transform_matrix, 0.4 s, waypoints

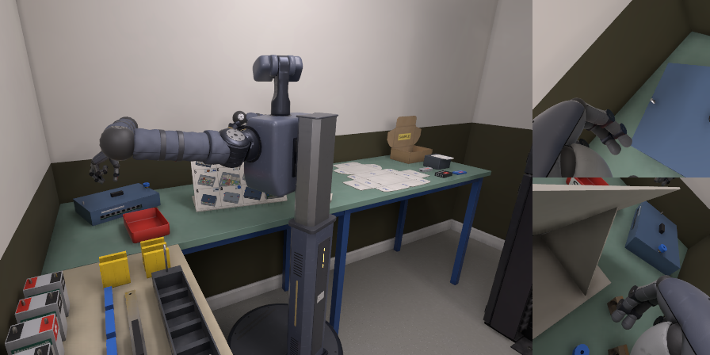R 490 -100 160, -1 0 -100, 13 99 0, 37, tips 15 21 124, 24 73 125, 7 73 125, -10 40 66, -21 39 59. L 517 458 177, -2 -5 -100, -57 -82 5, 30, tips 15 -24 124, 24 -70 125, 6 -70 125, -10 -40 66, -21 -39 59. Base. Camera -676 873 547, 64 -70 -31, -74 -68 1
right matrix: -0.992 0.128 -0.009 0.490 0.128 0.992 0.002 -0.100 0.009 0.001 -1.000 0.160; gripper: 0.037; thumb: 0.015 0.021 0.124; index: 0.024 0.073 0.125; middle: 0.007 0.073 0.125; ring: -0.010 0.040 0.066; little: -0.021 0.039 0.059
left matrix: 0.824 -0.567 -0.017 0.517 -0.567 -0.823 -0.047 0.458 0.012 0.049 -0.999 0.177; gripper: 0.030; thumb: 0.015 -0.024 0.124; index: 0.024 -0.070 0.125; middle: 0.006 -0.070 0.125; ring: -0.010 -0.040 0.066; little: -0.021 -0.039 0.059
base: 0.000 0.000 0.000

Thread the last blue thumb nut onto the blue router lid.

right matrix: -0.945 -0.328 0.001 0.502 -0.328 0.945 0.002 -0.088 -0.002 0.002 -1.000 0.044; thumb: 0.015 0.020 0.124
left matrix: 0.824 -0.566 -0.017 0.517 -0.567 -0.823 -0.047 0.458 0.013 0.049 -0.999 0.178; thumb: 0.015 -0.025 0.124; index: 0.024 -0.069 0.125; little: -0.020 -0.039 0.059
